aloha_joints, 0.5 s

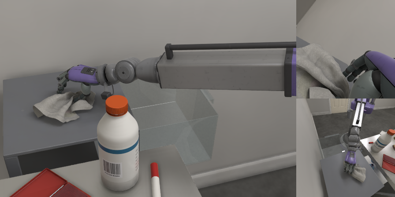R joints -11 77 298 18 -11 -21, 980 215 245, 48 11 -87, 83 25 50, 42, tips 15 19 122, 21 76 122, 4 76 123, -13 77 119, -28 78 107. Torso joints 696. Camera 282 907 942, 41 -69 -60, -85 -52 1
[-0.198, 1.348, 0.298, 0.318, -0.192, -0.363, 0.45, 0.015, 0.019, 0.122, 0.021, 0.076, 0.122, 0.004, 0.076, 0.123, -0.013, 0.077, 0.119, -0.028, 0.078, 0.107, 0.696]

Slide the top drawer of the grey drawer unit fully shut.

[-0.186, 1.394, 0.279, 0.301, -0.240, -0.348, 0.45, 0.014, 0.019, 0.121, 0.021, 0.076, 0.122, 0.004, 0.076, 0.123, -0.012, 0.077, 0.119, -0.028, 0.079, 0.107, 0.696]
